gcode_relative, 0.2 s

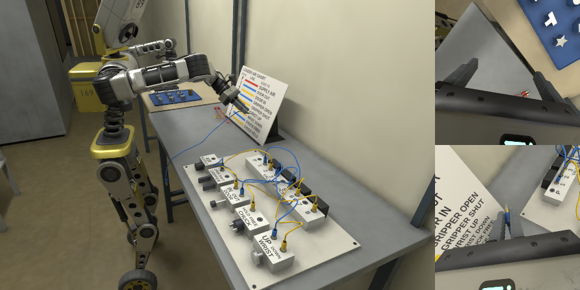R 568 -72 1059, 66 -47 -59, -58 -82 0, 11. L 260 440 1066, 0 0 -100, 64 77 0, 110. Base. Camera 261 -1129 1491, 15 86 -49, 99 -17 0

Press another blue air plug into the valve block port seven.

T1 G91 G1 X0.0 Y0.0 Z0.0 A0.0 B0.0 C0.0 S0.0
